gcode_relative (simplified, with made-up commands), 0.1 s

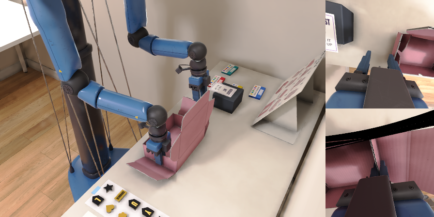R 441 -125 24, 6 0 -100, 0 -100 0, 6. L 435 192 125, 15 0 -99, 1 -100 0, 50. Base. Camera 893 -769 937, -43 64 -64, 83 56 0

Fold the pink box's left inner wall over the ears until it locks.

T1 G91 G1 X0.0 Y0.0 Z0.0 A0.0 B0.0 C0.0 S0.5
T2 G91 G1 X-0.1 Y-15.8 Z2.6 A-0.2 B0.1 C0.1 S68.2
